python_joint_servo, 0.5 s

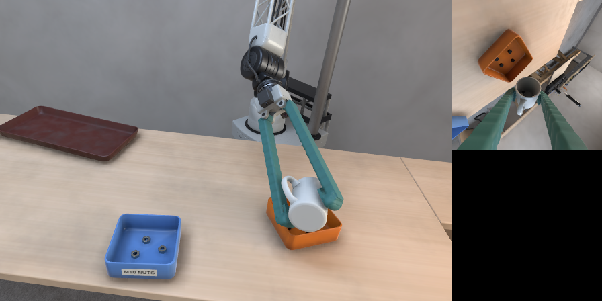R joints -38 18 125 -44 -34 78, 708 712 137, 40 81 -42, -43 57 70, 80. Torso joints 175. Camera 1195 986 602, -56 -63 -54, -77 63 7
arm.servo_j([-0.663, 0.321, 2.178, -0.776, -0.598, 1.355])
arm.gripper.move(0.080)
torso.move(0.175)

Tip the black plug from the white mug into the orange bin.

arm.servo_j([-0.676, 0.331, 2.203, -0.718, -0.650, 1.022])
arm.gripper.move(0.071)
